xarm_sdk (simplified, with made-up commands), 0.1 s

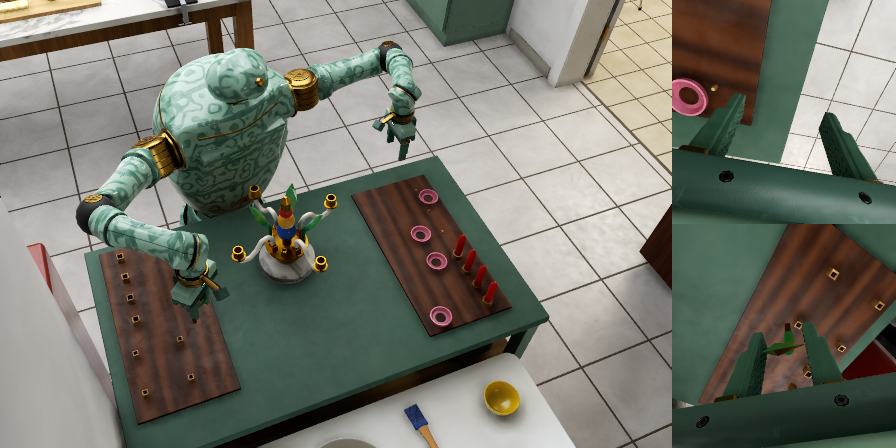R 578 -376 211, 1 -1 -100, 47 -88 2, 34. L 394 398 123, 0 0 -100, -96 27 0, 70. Base. Camera 1358 -664 1509, -47 41 -78, 62 79 4
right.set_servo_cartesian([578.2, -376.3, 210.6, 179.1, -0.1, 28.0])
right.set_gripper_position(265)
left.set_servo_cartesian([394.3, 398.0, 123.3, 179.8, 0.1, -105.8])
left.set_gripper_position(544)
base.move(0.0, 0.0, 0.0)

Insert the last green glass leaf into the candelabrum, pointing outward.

right.set_servo_cartesian([569.5, -323.7, 221.0, 179.1, 0.0, 13.0])
right.set_gripper_position(192)
left.set_servo_cartesian([394.3, 398.1, 123.3, 179.8, 0.1, -105.8])
base.move(0.1, -0.2, 0.0)
